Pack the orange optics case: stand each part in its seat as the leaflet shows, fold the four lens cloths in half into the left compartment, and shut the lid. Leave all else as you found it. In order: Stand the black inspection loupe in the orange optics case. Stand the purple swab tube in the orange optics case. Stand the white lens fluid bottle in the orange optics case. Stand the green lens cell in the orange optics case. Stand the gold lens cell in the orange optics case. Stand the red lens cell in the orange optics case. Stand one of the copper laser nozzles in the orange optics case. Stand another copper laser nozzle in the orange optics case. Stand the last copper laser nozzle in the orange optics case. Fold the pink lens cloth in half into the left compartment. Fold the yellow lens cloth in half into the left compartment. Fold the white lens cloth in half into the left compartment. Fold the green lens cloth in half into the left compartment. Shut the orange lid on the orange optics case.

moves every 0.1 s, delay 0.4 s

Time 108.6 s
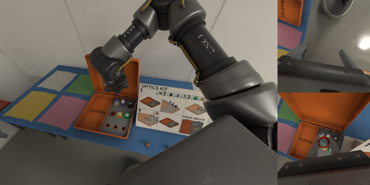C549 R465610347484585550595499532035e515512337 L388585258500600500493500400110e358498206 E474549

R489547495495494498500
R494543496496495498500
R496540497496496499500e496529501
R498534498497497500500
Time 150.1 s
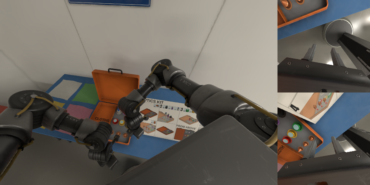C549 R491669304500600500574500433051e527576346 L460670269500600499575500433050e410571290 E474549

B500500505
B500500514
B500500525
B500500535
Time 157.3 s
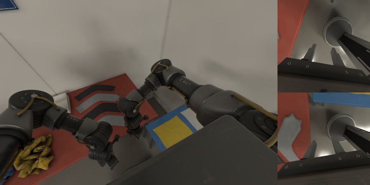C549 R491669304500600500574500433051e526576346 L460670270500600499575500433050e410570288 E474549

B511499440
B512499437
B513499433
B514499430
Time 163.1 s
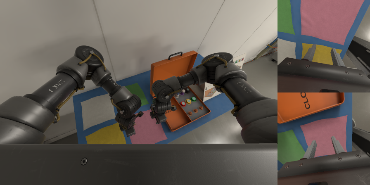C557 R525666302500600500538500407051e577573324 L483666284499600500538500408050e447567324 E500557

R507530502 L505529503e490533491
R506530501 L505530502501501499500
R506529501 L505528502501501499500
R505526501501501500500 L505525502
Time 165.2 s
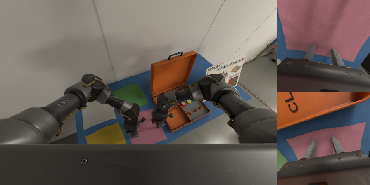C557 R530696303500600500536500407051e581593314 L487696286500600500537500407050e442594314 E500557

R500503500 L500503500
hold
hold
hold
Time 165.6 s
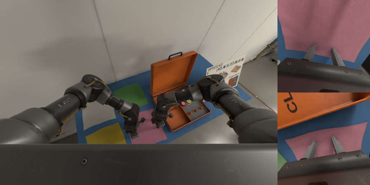C557 R530697303500600500536500407051e581594314 L487697286500600500537500407050e442595314 E500557

hold
hold
R500502500500500500495 L500502500500500500495
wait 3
R500503500500500500497
hold
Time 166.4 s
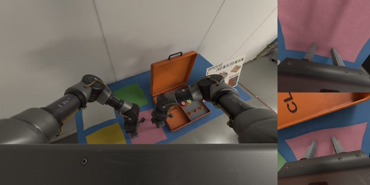C557 R530697303500600500536500407051e581594314 L487697287500600500537500407047e442595314 E500557

R500502500500500500497 L500502500500500500495
hold
R500502500500500500497 L500502500500500500495
R500503500 L500502500500500500497
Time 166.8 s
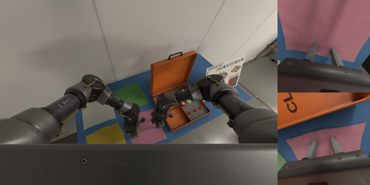C557 R530697303500600500536500407044e581594314 L487697287500600500536500407046e442595314 E500557

hold
R500502500
R500502500500500501496 L500502501500500500496
hold
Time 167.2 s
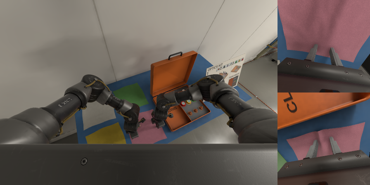C557 R530697303500600500536500407039e581594314 L487697286500600500536500407041e442595314 E500557

R500503500500500500500
hold
R500503501500500500495 L500502501500500500495
hold
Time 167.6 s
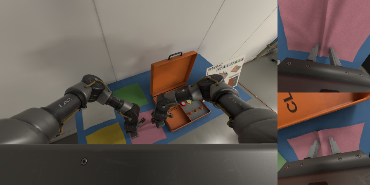C557 R530697303500600500537500407036e581594314 L487697286500600500536500407035e442595314 E500557

R500502501
hold
R500503501500500500494 L500502500500500500494
hold
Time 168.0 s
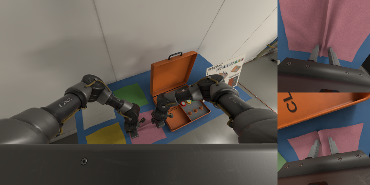C557 R530697303500600500537500407031e581594314 L487697287500600500536500407031e442595314 E500557

hold
R500502500
R500502500500500500495 L499503500500500500495
hold
R500503500 L499502501
hold
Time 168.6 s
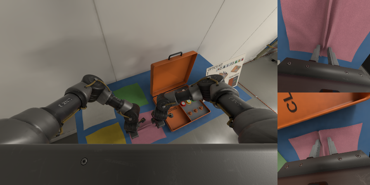C557 R530697303500600500537500407026e581594314 L487697287500600500536500407025e442595314 E500557

R500503500500500500494 L499502501500500500495
R500502500
L499503501500500500497
hold
R501503500500500500494 L499502501500500500496
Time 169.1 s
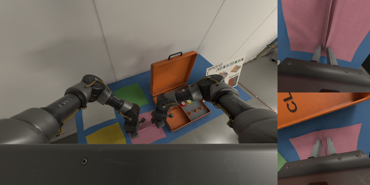C557 R530697303500600500537500407021e581594314 L487697286500600500536500407021e442595314 E500557

hold
hold
hold
R501503500500500500497 L499503502501500500497
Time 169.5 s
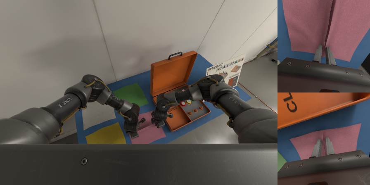C557 R530697303500600500537500407016e581594314 L487697286500600500536500407014e442595314 E500557

R501502500500500500497
L499502502
R501503500
L499502502500500500495
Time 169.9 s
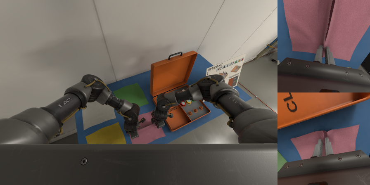C557 R530697303500600500537500407009e581594314 L488697286500600500536499407006e442595314 E500557

hold
L499503502
hold
hold
L499502502
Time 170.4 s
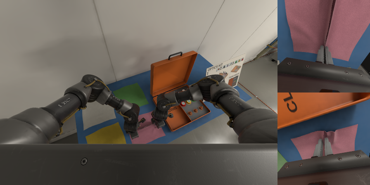C557 R530697303500600500537501407009e581594314 L488697286501600500536499407003e442595314 E500557

hold
hold
hold
hold
L499503502
hold
hold
L499502502
hold
hold
hold
hold
L499503502
hold
hold
L499502502
hold
hold
hold
hold
L499503502
hold
hold
L499502502
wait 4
L499503502
hold
hold
L499502502
hold
hold
hold
L499503502
hold
L499502502
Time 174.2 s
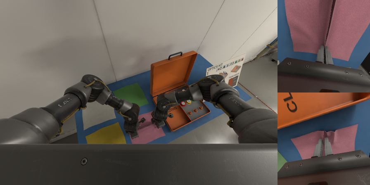C557 R530697303500600500537501407009e581594314 L488697286501600499536499407003e442595314 E500557

hold
hold
hold
L499503502
hold
hold
L499502502
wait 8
R501502500
R501501500 L499501502
L499500502
R500500500
L499500500
R500500500500500500495
hold
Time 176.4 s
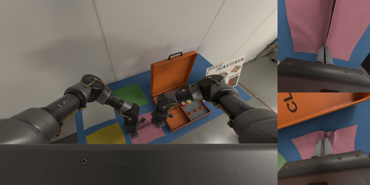C557 R530697303500600500537500407008e581594314 L488697286501600500536499407003e442595314 E500557

hold
hold
L500500500
hold
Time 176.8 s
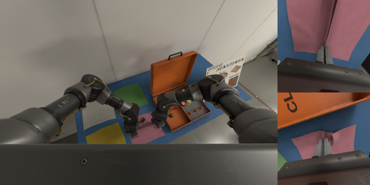C557 R530697303500600500537500407003e581594314 L487697286501600500536500407003e442595314 E500557

hold
R500493500 L500493500
R500486500 L500485500
R501479500 L500478500
R500474500 L499474499
R500471500 L499472499500500501500
R500471500 L500472500
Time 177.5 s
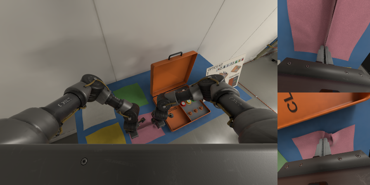C557 R530696303500600500537500407003e582593314 L487696286501600500536500407003e442594314 E500557

R500471500 L500472500
R500471501e497478510 L500471500
R500471501 L500471500
R500471500499501499500 L499471501
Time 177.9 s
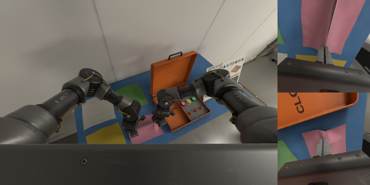C557 R530685303499600500537501407003e583587317 L487685286501600500536500407003e442588318 E500557

R499473500500504499500e496475510 L497472506500504500500
R499476500500508500500e493471510 L495476512500508500500
R497483500500512500500e493479507 L492484517500511500500
R497491500499514499500 L491491520500513500500
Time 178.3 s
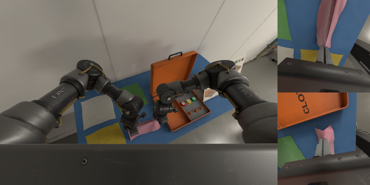C558 R530673303500600500537501407003e583578321 L487672286500600500536500407003e444579321 E500557

R496495500500514499500 L492495522500514500500
R496496500500514500500 L492496523500515501500
R495497500500514500500 L493496523500514501500
R495497500500515500500 L494496522500514500500
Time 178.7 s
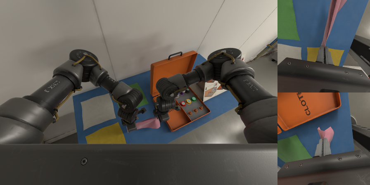C557 R529663303500600500526500404003e580568324 L485662291500600501527501404003e441570324 E500557

R494496500500514500500e490492503 L494497522500514500500
R493496499500514500500e488486505 L495497522500514500500
R493496499500514500500e489489504 L495496522500514500500
R492496500500514500500e490495502 L496496523500515500500
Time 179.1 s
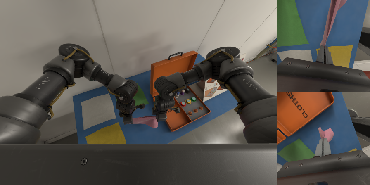C558 R528661303500600500505500400003e578567325 L482661300499600500506500400003e434565326 E500557

R492497500500514500500 L497496522500515500500
R492497500500515500500 L498496522500514500500
R491496500500515500500 L498496522500514500500
R490496500500514500500 L498497521500515500500
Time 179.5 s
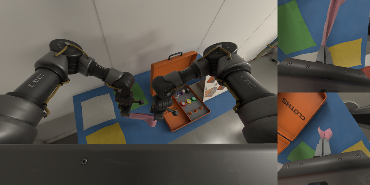C557 R525659303500600500484500401003e574564326 L480659310500600500485500401003e430561326 E500557

R489497501500513500500 L498497520500514500500e499490501
R490497501500512500500 L499497518500512500500e501490501
R493497501500509500500 L500497514500509500500
R496498500500506500500 L501498508501506500500
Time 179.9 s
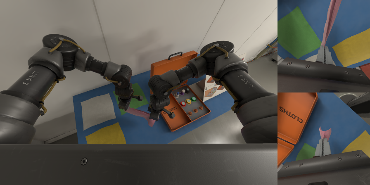C557 R521658303500600500463500407003e570563327 L479657319499600500465500406003e427557327 E500557

R498499500 L500499504
R499500500500501500500 L500500501500501500500
hold
hold
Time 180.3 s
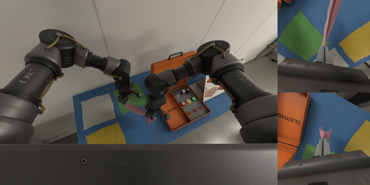C558 R517656303501600500448500414003e567563327 L478656327500600500449500414003e427554327 E500557

hold
hold
hold
hold
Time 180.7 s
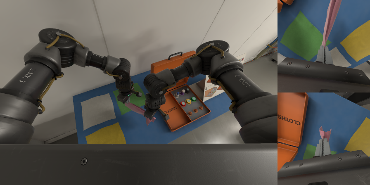C557 R517656304501600500446500416003e566563327 L478656328500600500447500415003e427553327 E500557

hold
hold
hold
hold
